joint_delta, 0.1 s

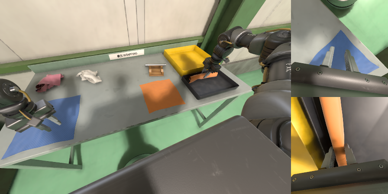R joints 111 64 -131 62 -67 18 4, 511 -673 37, 12 0 -99, -99 7 -12, 27. L joints 127 40 -127 130 -64 15 -161, 421 284 117, 0 0 -100, -42 91 0, 30. Torso joints 635. Base. Head -22 52. Camera 121 -29 524, 57 -23 -79, -37 -93 0

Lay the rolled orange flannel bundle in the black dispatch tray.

R506504501508496495502473 L500502500501500499500501
